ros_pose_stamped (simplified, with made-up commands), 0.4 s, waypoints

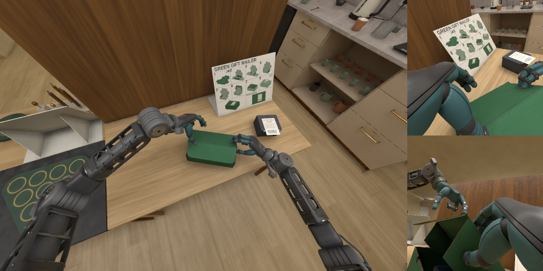R 509 -148 915, 22 88 -42, 47 28 83, 39, tips 15 20 124, 24 74 126, 7 74 125, -10 40 67. L 532 21 996, -15 -42 -90, -93 37 -2, 83, tips 15 2 124, 24 -96 125, 7 -96 126, -10 -41 66. Base. Head 0 60. Camera 227 0 1504, 50 0 -87, 0 -100 0
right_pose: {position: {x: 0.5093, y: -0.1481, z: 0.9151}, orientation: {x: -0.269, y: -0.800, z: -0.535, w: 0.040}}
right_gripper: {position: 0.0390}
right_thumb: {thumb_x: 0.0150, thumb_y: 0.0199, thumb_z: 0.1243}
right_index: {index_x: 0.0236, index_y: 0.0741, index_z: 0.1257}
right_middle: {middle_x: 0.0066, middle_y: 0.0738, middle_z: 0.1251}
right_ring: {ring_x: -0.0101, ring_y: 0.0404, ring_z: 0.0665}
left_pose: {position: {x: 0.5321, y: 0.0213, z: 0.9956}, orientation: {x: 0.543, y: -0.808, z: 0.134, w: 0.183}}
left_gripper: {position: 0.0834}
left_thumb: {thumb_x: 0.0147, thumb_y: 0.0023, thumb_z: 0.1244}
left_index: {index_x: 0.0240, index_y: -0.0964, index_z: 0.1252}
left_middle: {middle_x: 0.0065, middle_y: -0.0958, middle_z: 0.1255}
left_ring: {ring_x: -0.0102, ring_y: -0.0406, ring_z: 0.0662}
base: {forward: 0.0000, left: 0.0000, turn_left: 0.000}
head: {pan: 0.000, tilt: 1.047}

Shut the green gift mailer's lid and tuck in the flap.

right_pose: {position: {x: 0.5092, y: -0.1474, z: 0.9145}, orientation: {x: -0.269, y: -0.800, z: -0.535, w: 0.040}}
right_gripper: {position: 0.0243}
right_thumb: {thumb_x: 0.0151, thumb_y: 0.0226, thumb_z: 0.1236}
right_index: {index_x: 0.0230, index_y: 0.0693, index_z: 0.1252}
right_middle: {middle_x: 0.0066, middle_y: 0.0737, middle_z: 0.1255}
right_ring: {ring_x: -0.0103, ring_y: 0.0404, ring_z: 0.0662}
left_pose: {position: {x: 0.5211, y: -0.0314, z: 0.9881}, orientation: {x: 0.628, y: -0.755, z: 0.013, w: 0.191}}
left_gripper: {position: 0.0837}
left_thumb: {thumb_x: 0.0154, thumb_y: 0.0031, thumb_z: 0.1240}
left_index: {index_x: 0.0232, index_y: -0.0966, index_z: 0.1252}
left_middle: {middle_x: 0.0065, middle_y: -0.0959, middle_z: 0.1255}
left_ring: {ring_x: -0.0102, ring_y: -0.0408, ring_z: 0.0663}
head: {pan: -0.002, tilt: 1.047}
